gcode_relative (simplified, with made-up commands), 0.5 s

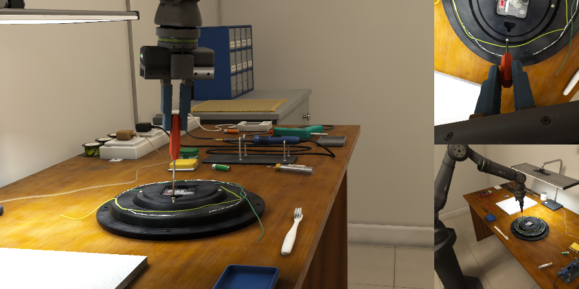R 533 351 177, 9 6 -99, -19 -98 -7, 15. Camera -368 753 326, 87 -46 -19, -48 -88 -5

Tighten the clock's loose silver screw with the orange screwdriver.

G91 G1 X0.8 Y-1.4 Z4.3 A1.3 B1.4 C-18.1 S6.6
